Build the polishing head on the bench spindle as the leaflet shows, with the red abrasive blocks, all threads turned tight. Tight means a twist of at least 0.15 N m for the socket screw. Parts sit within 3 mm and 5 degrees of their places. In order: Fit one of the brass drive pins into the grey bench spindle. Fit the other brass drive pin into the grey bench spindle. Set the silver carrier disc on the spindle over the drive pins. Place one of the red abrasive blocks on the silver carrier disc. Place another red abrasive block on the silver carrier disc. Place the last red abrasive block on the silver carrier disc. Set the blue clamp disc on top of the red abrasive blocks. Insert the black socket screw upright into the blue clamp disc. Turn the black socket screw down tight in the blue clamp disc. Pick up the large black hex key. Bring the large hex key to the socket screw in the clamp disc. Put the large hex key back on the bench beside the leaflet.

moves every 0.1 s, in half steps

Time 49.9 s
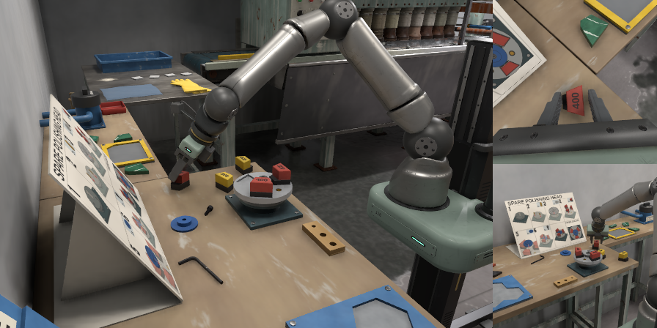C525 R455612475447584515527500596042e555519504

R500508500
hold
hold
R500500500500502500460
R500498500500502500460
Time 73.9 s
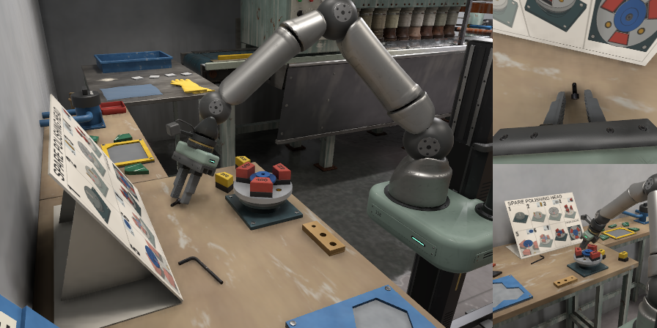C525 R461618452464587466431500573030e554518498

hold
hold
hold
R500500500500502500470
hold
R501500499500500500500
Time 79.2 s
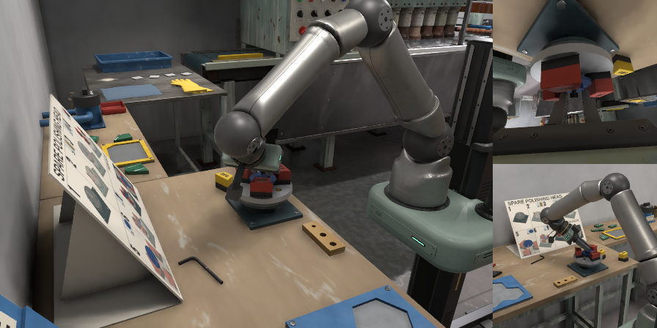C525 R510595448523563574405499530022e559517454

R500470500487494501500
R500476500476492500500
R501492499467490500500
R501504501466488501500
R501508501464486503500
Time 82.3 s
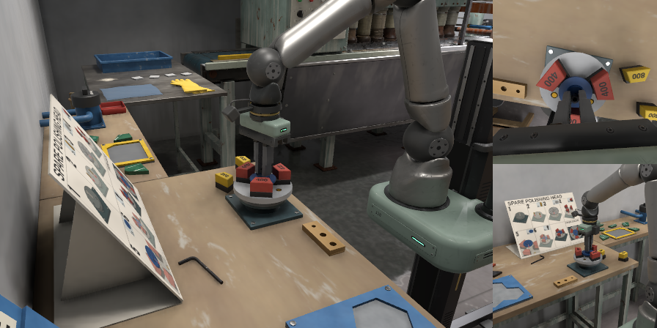C525 R510597447500600500439500579012e586499476

hold
hold
hold
R503500500500454500510
R503500500500408500507
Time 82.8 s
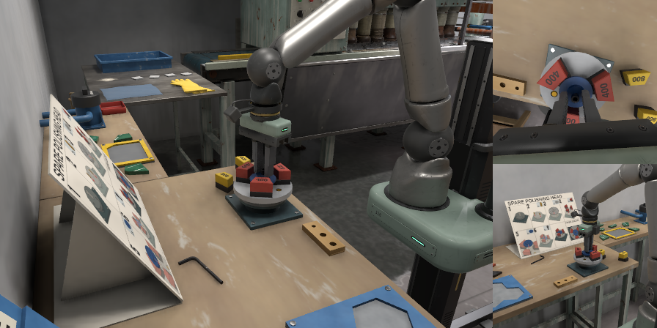C525 R510597447500600500424500565022e586499476

R501500501500390500500
R500500500500390500500
R500500500500390500500
R500500500500390500500e495502515
R500502500500390500500
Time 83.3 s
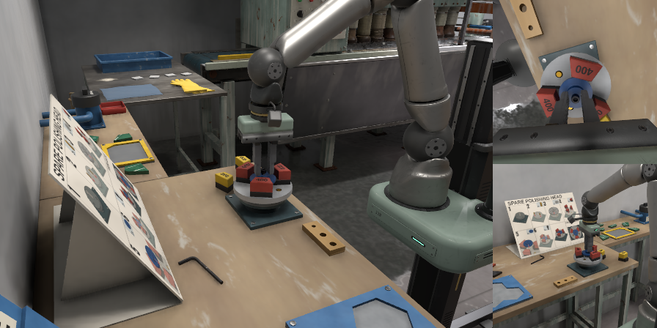C525 R510597447500600500406500467019e585499479

R500500503500390500500
R500500500500388500500
R500500500500388500500
R500502500500390500500
R500500500500390500500
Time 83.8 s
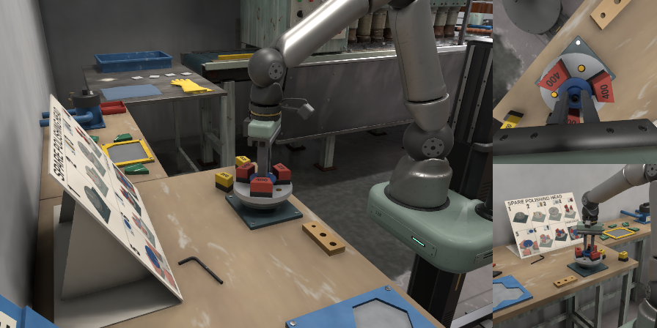C525 R510597447500600500482500402019e585499481

R500500500500390500500e492502518
R500500500500390500500
R500500500500390500500
R500500500500390500500
R500500500500390500500
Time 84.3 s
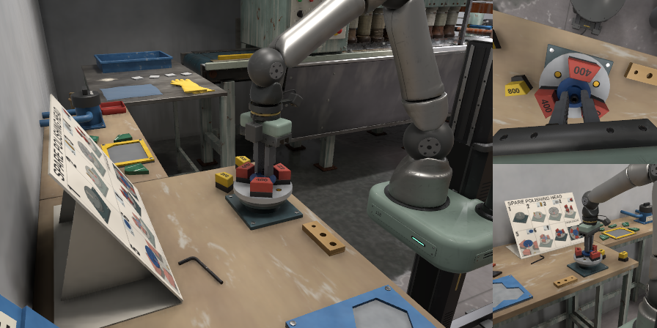C525 R510597448500600500576500435019e583500486

R500500500500390500500e489506524
R500500500500390500500
R499500501500390500500
R500500500500390500500
R500500500500390500500
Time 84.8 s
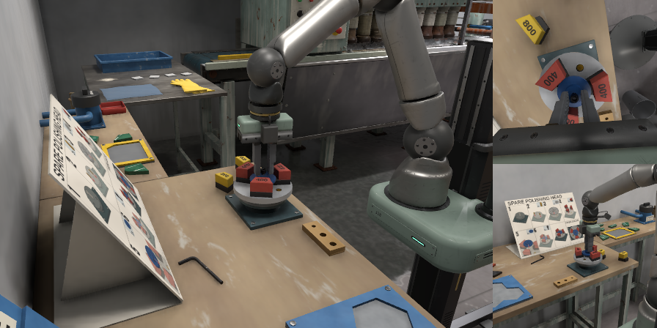C525 R510597447500600500597500523019e580501492

R500500500500390500500e484512533
R500500500500390500500
R500500500500390500500
R501500499499390501500e478520544
R500502500499390501500
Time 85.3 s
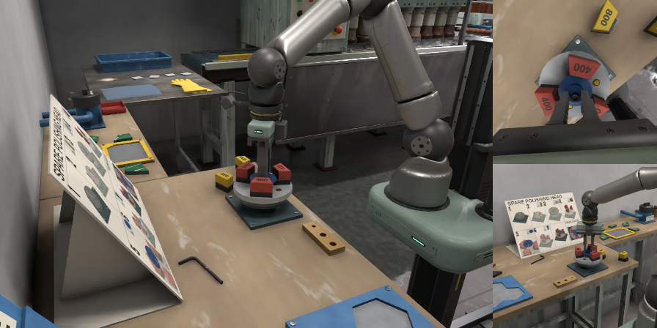C525 R510597447500600500529500596019e575506502

R499502501500398500500
R500500500500436500500
R501500499500478500500
hold
R500500500
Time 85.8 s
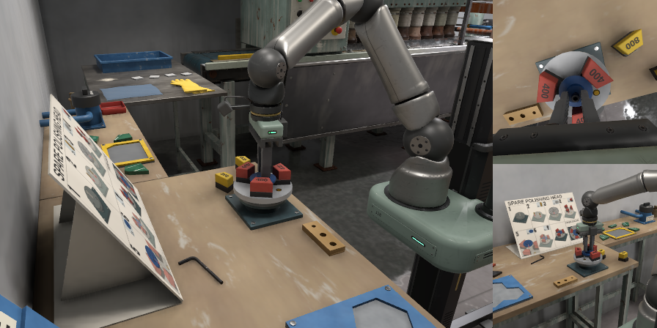C525 R510597447500600500479500598019e571509508

R499500501500508500481
R500500500500546500500
R500500500500588500500
R500500500500608500500
R500500500500610500500
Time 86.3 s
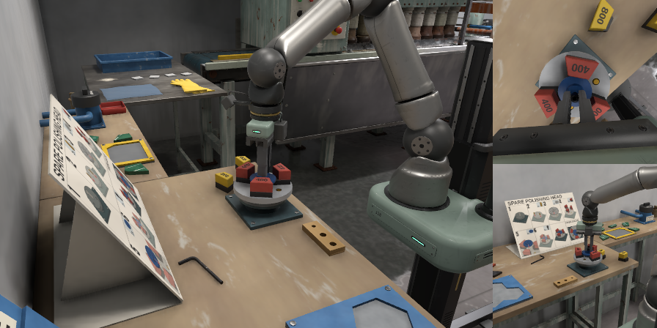C525 R510597447500600500544500590012e575505501

R500500500500610500500
R500500500500610500500
R501500501500610500500e514490471
R501500501500610500500
R501500501500610500500
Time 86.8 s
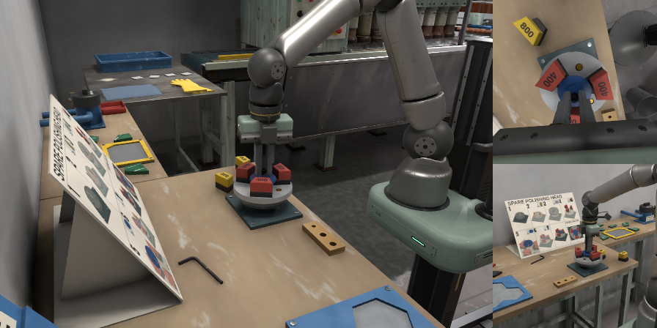C525 R510597447500600499600500507012e580501491

R501500501501610499500
R501500501501610499500
R501500501500610500500
R503500503499610499500
R504500502500610497500
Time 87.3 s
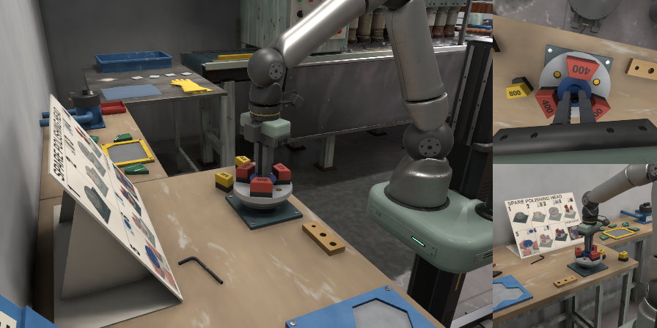C525 R510597447499600499556500417012e583500485

R504500502501610499500e502498490
R503500500501610499500
R503500500499610499500
R503500500499610499500
R503500500499608499500
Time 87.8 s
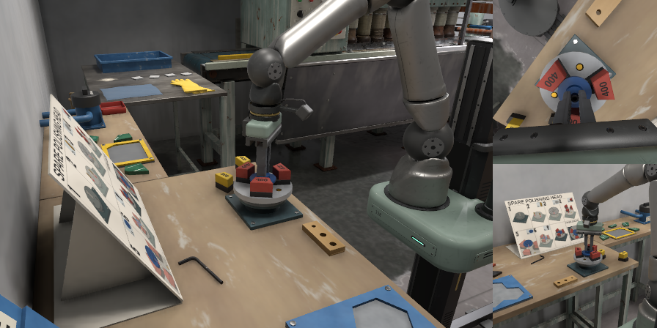C525 R510598447499600500466500406012e584499481

R504500499499608499500
R504500499501610499500
R504500499500610497500
R503500497499610499500
R501500499500610500500
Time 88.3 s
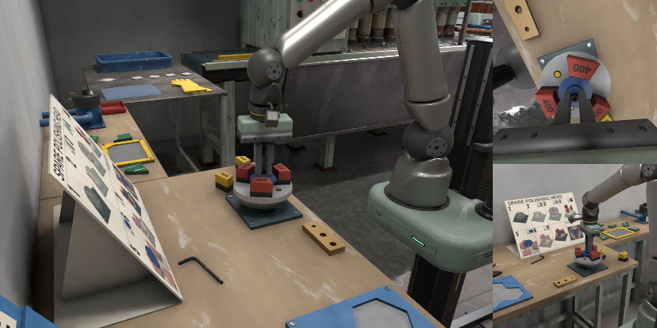C525 R510598448500600500402500481012e585499478

R501500499500610500500e502500496
R501500499500610500500
R501500499500610500500
R501500499500602500500
R501500499500562500500
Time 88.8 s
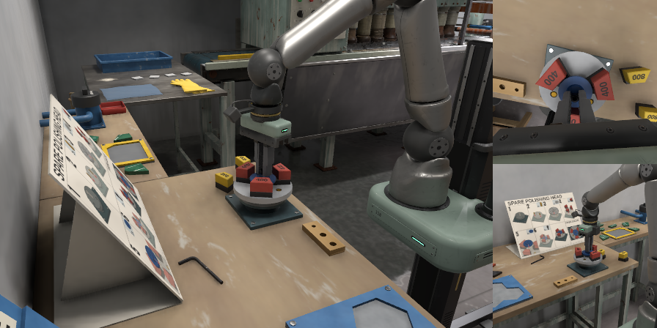C525 R510598448500600500437500578012e586498476

R501500499500522500500
hold
hold
R499498499499454499510
R499498499500408500507
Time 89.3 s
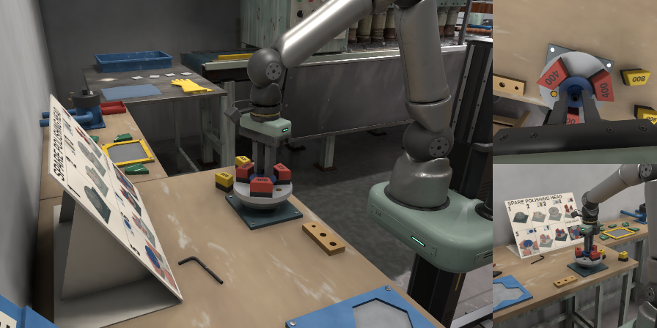C525 R510597447500600500424500565022e586499476

R500498500500390500500
R500500500500390500500
R500500500500390500500e495502515
R500500500500390500500
R500500500500390500500
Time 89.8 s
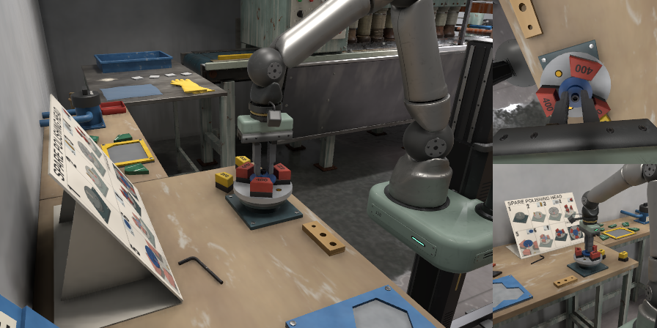C525 R510597447500600500406500467019e585499479

R500500500500390500500
R500500500500392500500
R500500500500392500500
R500500500500390500500
R500500500500390500500e492502515
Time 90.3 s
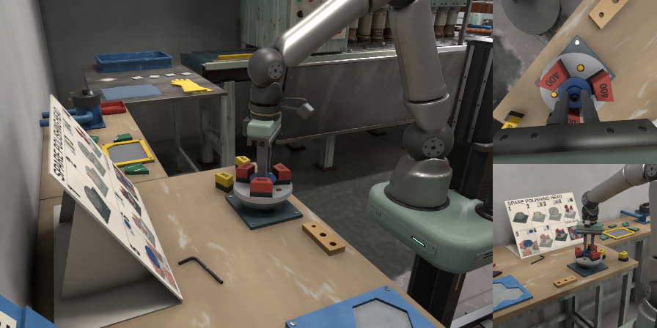C525 R510597447500600500481500402019e585499481

R500502500500390500500
R500500500500390500500
R500500500500392500500
R500500500500392500500
R500500500500390500500e492504521
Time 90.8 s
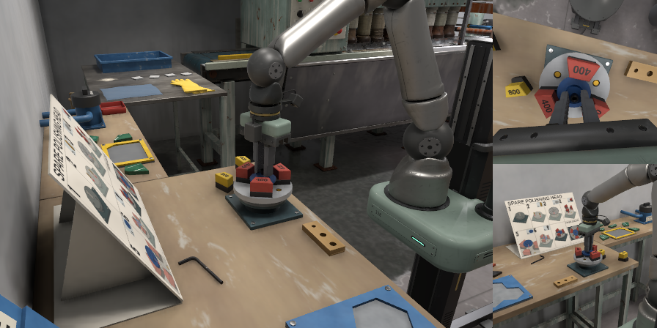C525 R510597447500600500567500426019e583500485

R500500500500390500500
R499500501500392500500
R500500500500392500500
R500500500500390500500e489508526
R500500500500390500500
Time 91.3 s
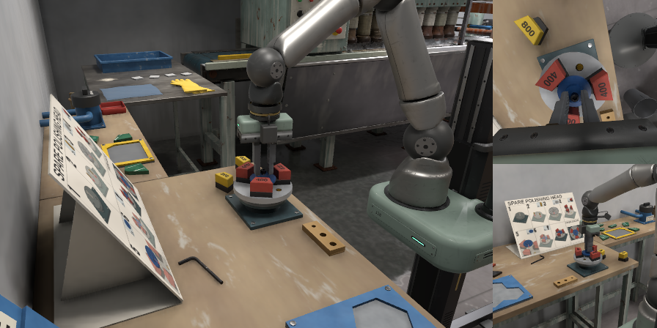C525 R510597447500600500598500520019e580501491

R500500500500392500500
R500500500500390500500e484512536
R500502500499390501500
R500500500499398501500
R500500500500438500500
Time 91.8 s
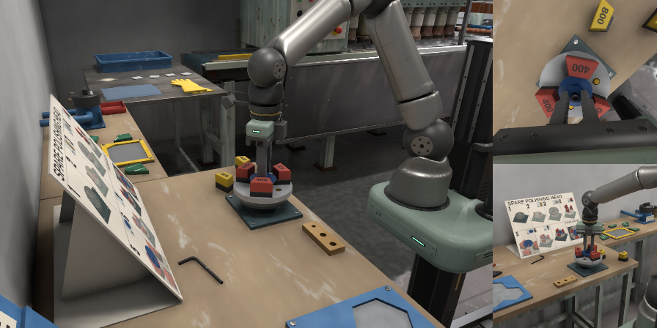C525 R510597447500600500529500596019e575505500

R499500501500478500500
R500500500
hold
R500500500500510500481
R500500500500548500500
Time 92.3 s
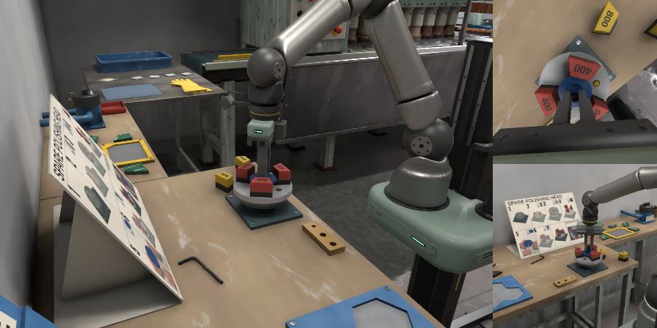C525 R510597447500600500532500595012e575505501

R501500499500588500500
R501500499501606499500
R501500499500608500500e513488469
R501500499500610500500
R500500500500608500500
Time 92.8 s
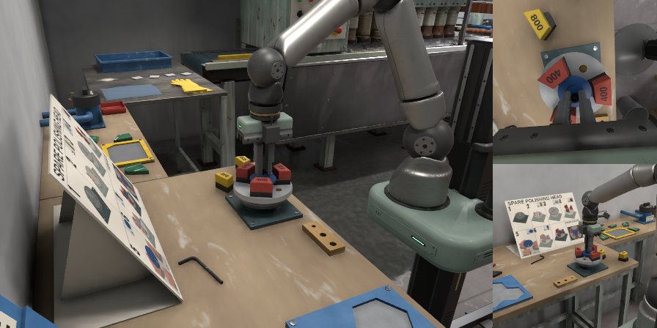C525 R510597447500600500597500524012e579501492

R501500499500608500500
R501500499500610500500
R501500499500610500500
R501500499499610499500
R500500500499610499500
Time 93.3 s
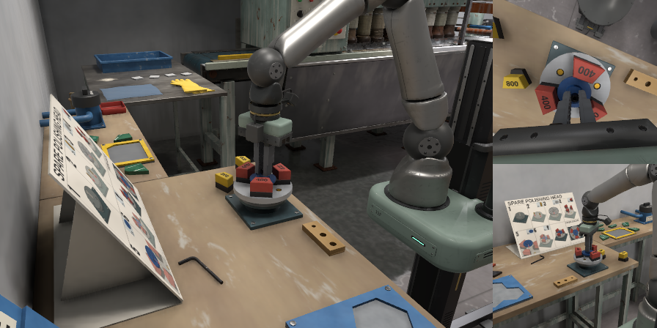C525 R510597447500600500577500436012e583500485

R500500500500608500500
R501500499500608500500e503500492
R501500499500610500500
R500500500499610499500
R501500499499608499500
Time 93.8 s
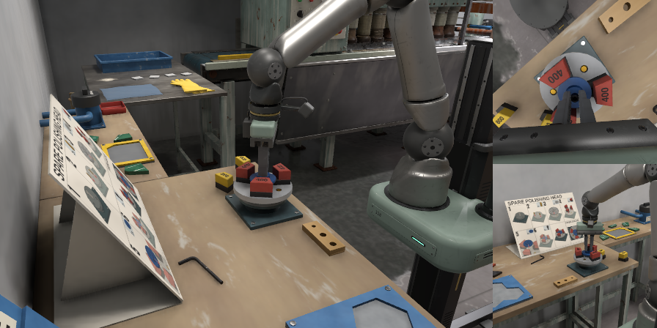C525 R510597447500600500475500403012e584499482

R500500500500610500500
R501500499500610500500
R500500500500610500500
R500500500500610500500
R500500500500608500500
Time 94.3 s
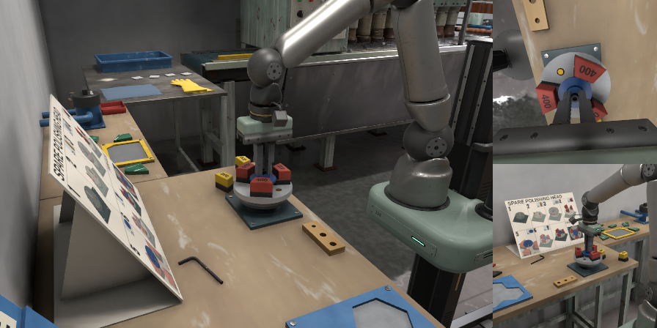C525 R510597447500600500407500463012e585499478

R501500499500608500500
R501500499500610500500
R501500499500610500500e500500497
R500500500500610500500
R500500500500602500500
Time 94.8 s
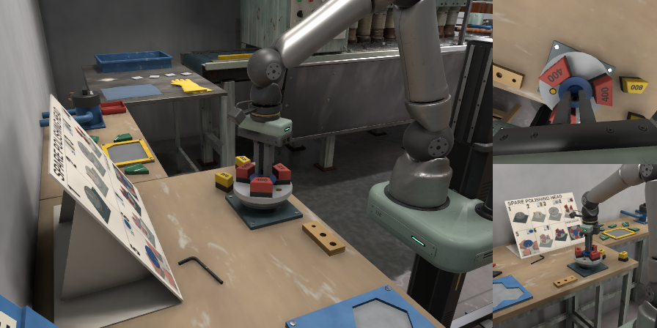C525 R510598447500600500421500561012e586499477

R501500499500562500500
R501500499500522500500
hold
hold
R500500500500452500510
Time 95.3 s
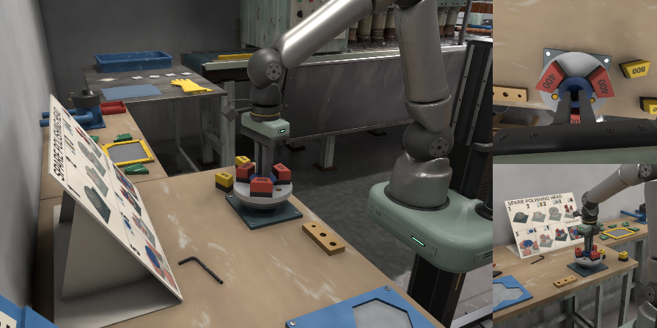C525 R510598447500600500438500579012e586499476

R500498500500406500507
R500498500500390500500
R501500501500390500500
R500500500500390500500
R500500500500388500500
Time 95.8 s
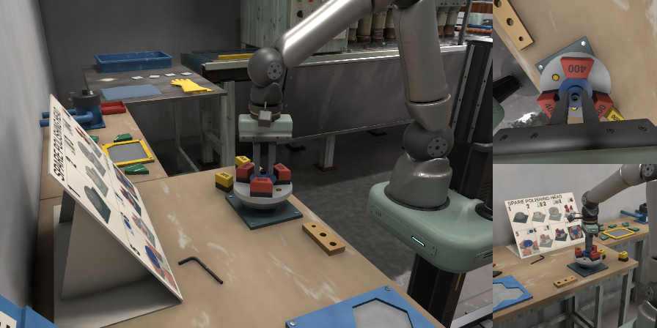C525 R510597447500600500401500487019e586499477

R500500500500390500500e495502515
R500500500500390500500
R500500500500390500500
R500500500500390500500
R500500500500390500500
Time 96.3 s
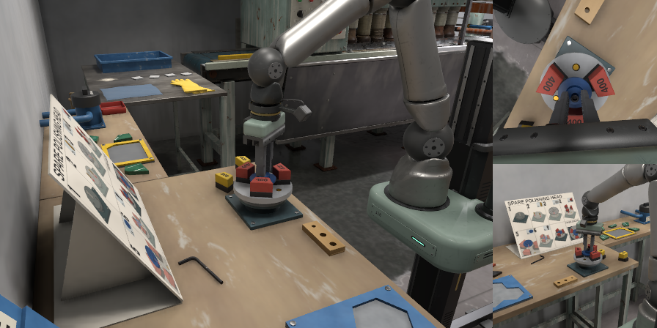C525 R510597447500600500461500408019e585499481

R500500500500390500500
R500500500500390500500
R500500500500388500500e491504519
R500500500500390500500
R499500501500390500500
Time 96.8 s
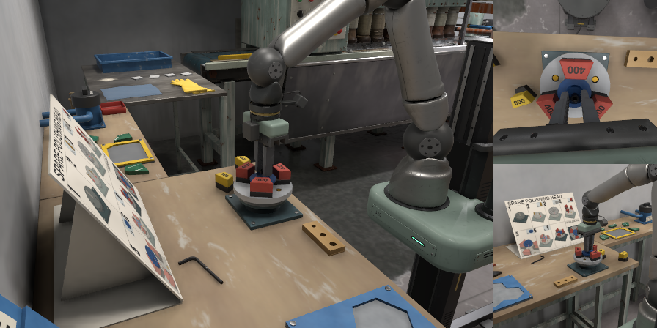C525 R510597447500600499552500414019e583500485

R500502500500390500500
R500502500501390501500
R501500499501390501500
R500500500500390500500e489506526
R501500501500390500500
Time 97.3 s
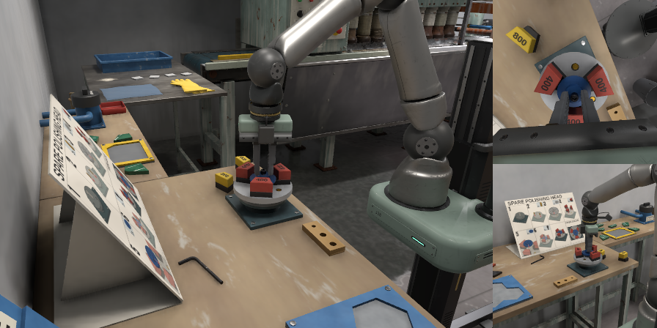C525 R510597447500600500600500502019e581501489

R500500500500390500500
R501500499500390500500
R499500501500390500500e481514536
R500500500500390500500
R500500500500398500500
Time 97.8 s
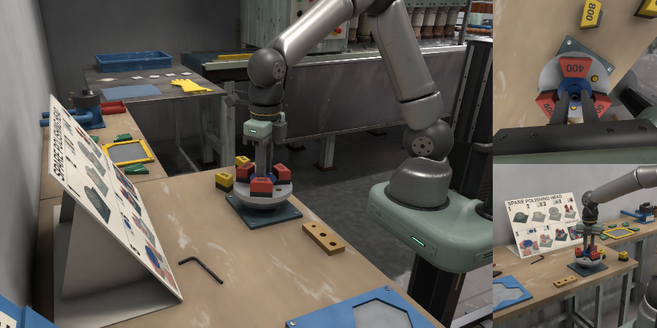C525 R510597447500600500540500592019e577504498

R500500500500436500500
R500500500500478500500
hold
R500500500
R500500500500508500481
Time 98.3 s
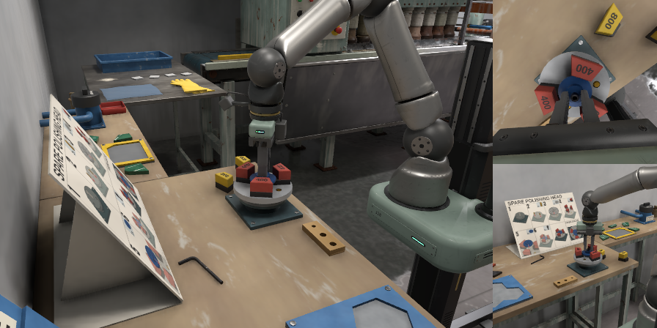C525 R510597447500600500522500598019e575505501

R500500500500546500500
R500500500500588500500
R500500500500606500500
R500500500500610500500
R500500500500612500500
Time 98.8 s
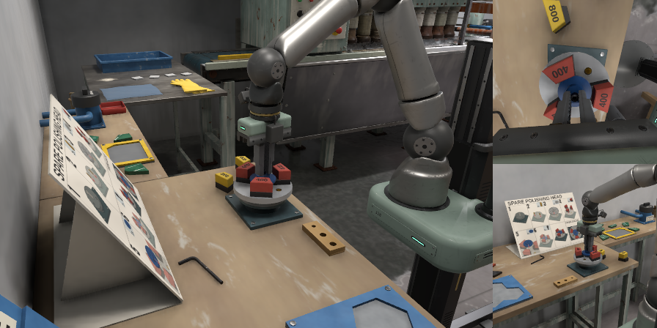C525 R510597447500600500588500547012e579502493

R500500500500610500500
R501500501500610500500e508494482
R501500501500610500500
R501500501500610500500
R501500501501610499500
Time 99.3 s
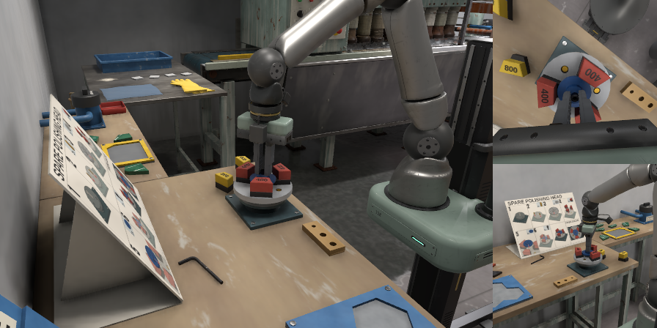C525 R510597447499600500585500447012e582500487

R501500501500610497500
R501500501499610499500
R503500500500610500500
R503500500501610499500
R503500500501610499500
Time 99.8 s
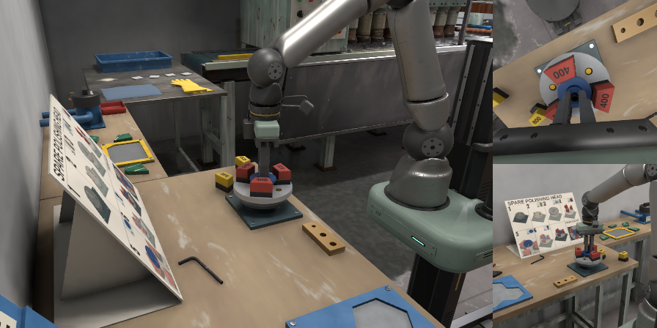C525 R510597447500600500497500400012e584499482

R503500500500610500500
R501500499500610500500e502500496
R501500499499610499500
R501500499499610499500
R501500499500610500500
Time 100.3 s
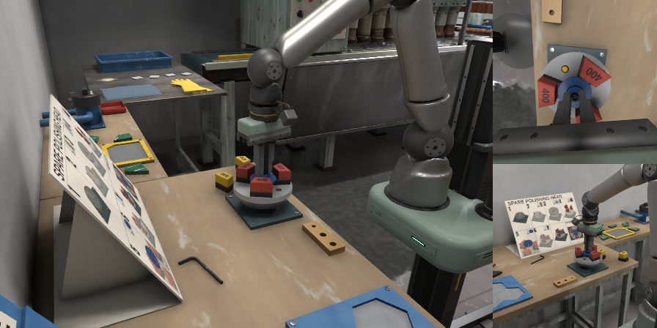C525 R510598447500600500412500453012e585499479

R501500499500610500500
R501500499500610500500
R501500499500610500500
R501500499500610500500
R501500499500610500500
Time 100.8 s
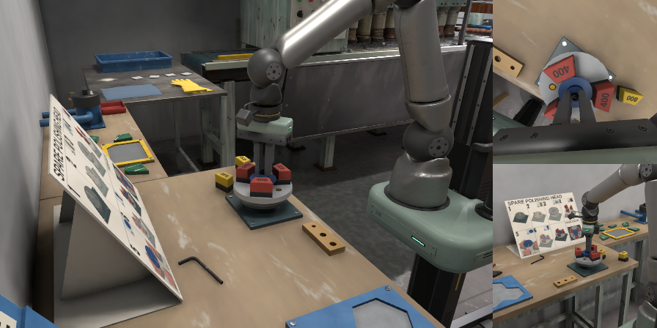C525 R510598447500600500410500543012e586499476

R501500499500602500500
R500500500500564500500
R500500500500522500500
hold
hold
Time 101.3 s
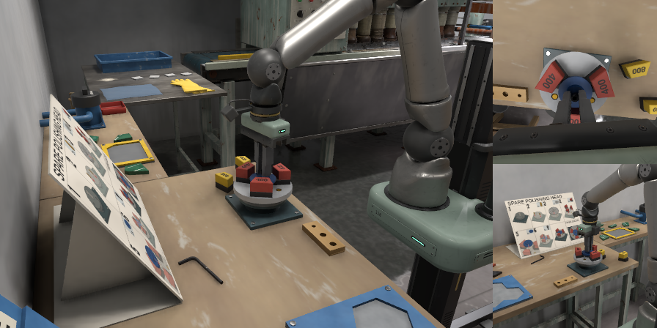C525 R510598447500600500441500581012e586498475

R500498500500454500510
R500498500500408500507
R500498500500392500500e498500515
R500500500500390500500
R501500501500390500500
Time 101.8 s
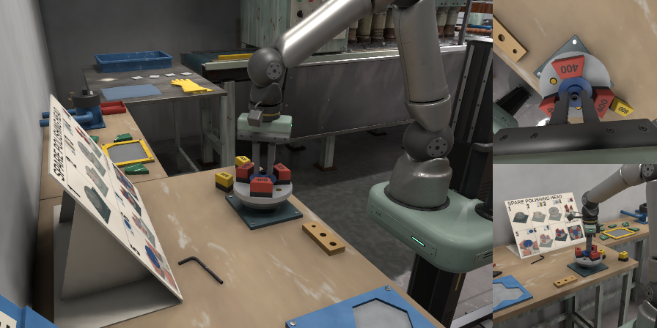C525 R510597448500600500402500519019e586499477

R501500499499392499500
R500500500500392500500
R499500501500390500500
R500500500500390500500
R500500500500390500500
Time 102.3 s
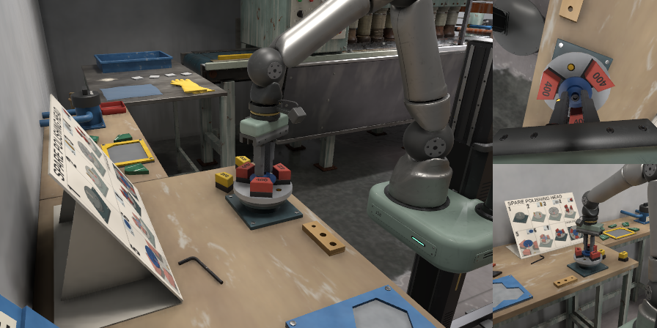C525 R510597447500600500442500419019e585499479

R500500500500390500500e494502517
R500500500500392500500
R499502501500392500500
R501500499500390500500
R500500500500390500500
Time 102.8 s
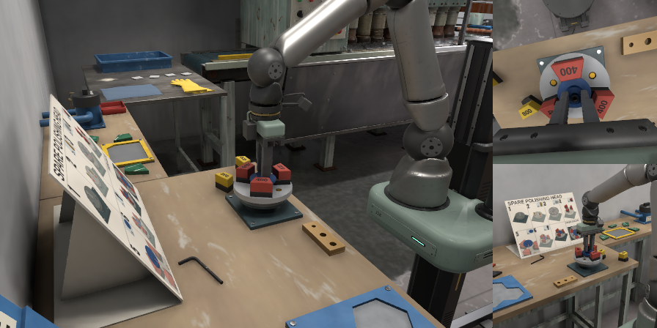C525 R510597447500600500540500409019e584499483

R500500500500390500500
R500500500500392500500e491504519
R500500500500392500500
R500500500500390500500
R500500500500390500500
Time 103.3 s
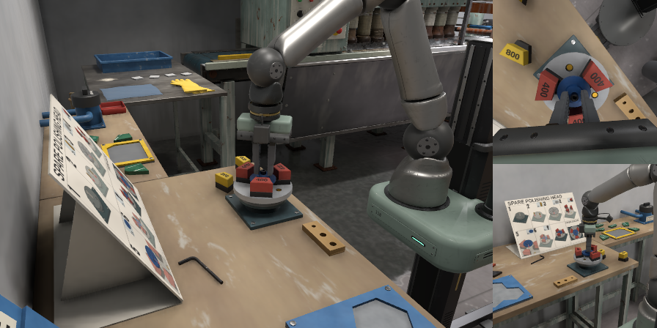C525 R510597447500600500598500478019e582500488

R500500500500392500500
R500500500500392500500e489508529
R500500500499390501500
R499500501499390501500
R500500500500390500500
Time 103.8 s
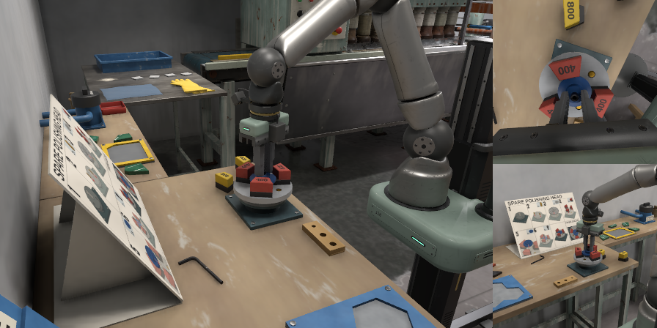C525 R510597447500600500569500573019e578502495

R500502500500398500500
R500500500500438500500
R501500499500478500500
hold
hold
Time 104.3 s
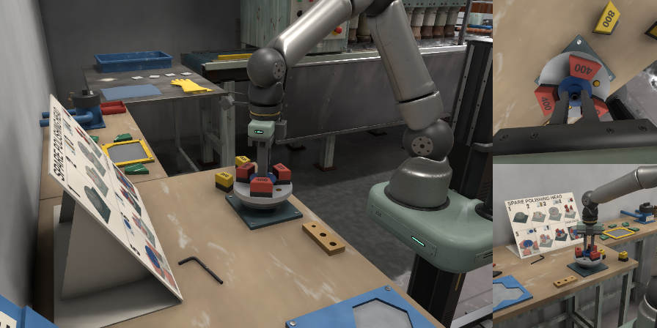C525 R510597447500600500526500597019e576504499

R500500500500548500481e508494488
R500500500500594500500
R500500500500608500500
R500500500500608500500
R501500501501610499500
